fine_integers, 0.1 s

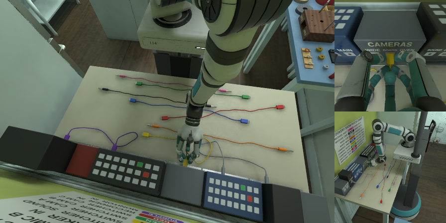R 505 142 62, 82 0 -58, -47 -59 -66, 23, tips 0 -28 146, 27 -9 147, 4 9 145, 12 -17 93, -10 -1 145. Base. Camera 598 126 735, -39 -15 -91, -21 98 -7
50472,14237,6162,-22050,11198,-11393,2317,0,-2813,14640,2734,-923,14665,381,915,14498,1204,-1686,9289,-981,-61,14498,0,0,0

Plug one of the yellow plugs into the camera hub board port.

50571,14267,6135,-21940,11205,-11486,817,0,-2800,14675,2738,-908,14587,-185,-230,13792,1193,-1678,9292,250,196,13791,31,-6,-5
